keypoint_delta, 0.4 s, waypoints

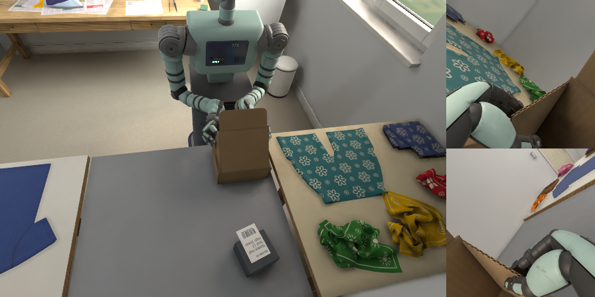R 18 782 609, 50 3 -87, -87 10 -49, 0, tips 12 29 105, 18 40 105, 2 43 106. L 217 784 644, -18 4 -98, -98 -9 17, 27, tips 13 -20 104, 18 -60 106, 3 -60 105. Base. Camera 1704, 5 80 59, 100 -6 0

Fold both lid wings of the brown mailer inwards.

R500501499502501502503501501t502511497i499496498m501493496 L500497504503502499494501500t500500500i500501500m500501499 B500500500
